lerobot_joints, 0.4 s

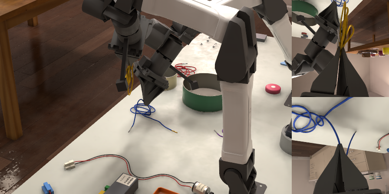R joints 47 35 76 33 89 0, 422 90 67, 40 44 -80, -74 67 1, 1. L joints -3 6 71 84 46 -73, 397 232 260, 27 -68 -68, 96 27 10, 3. Camera -152 1158 785, 41 -76 -50, -88 -48 1
{"right_j1.pos": 46.9, "right_j2.pos": 35.2, "right_j3.pos": 75.6, "right_j4.pos": 32.7, "right_j5.pos": 89.2, "right_j6.pos": -0.4, "right_grip.pos": 1, "left_j1.pos": -3.3, "left_j2.pos": 6.0, "left_j3.pos": 71.5, "left_j4.pos": 84.3, "left_j5.pos": 46.1, "left_j6.pos": -72.7, "left_grip.pos": 5}

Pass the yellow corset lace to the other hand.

{"right_j1.pos": 48.7, "right_j2.pos": 35.2, "right_j3.pos": 75.4, "right_j4.pos": 34.5, "right_j5.pos": 98.6, "right_j6.pos": 13.7, "right_grip.pos": 0, "left_j1.pos": -3.3, "left_j2.pos": 6.0, "left_j3.pos": 71.5, "left_j4.pos": 84.3, "left_j5.pos": 46.1, "left_j6.pos": -72.7, "left_grip.pos": 0}
